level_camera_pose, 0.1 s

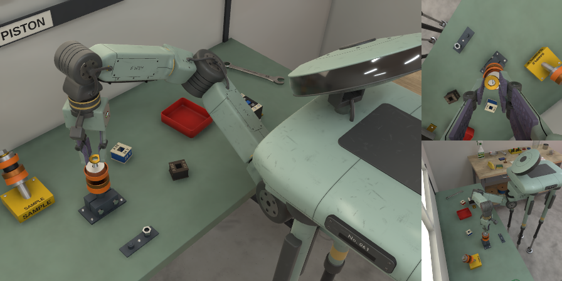R -232 768 760, 0 100 -1, -100 0 8, 25. Base. Camera 978, 3 69 73, 100 -4 0
R442692440500600499400500508025 B500500500

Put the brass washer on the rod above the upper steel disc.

R440695442499600500400499508018
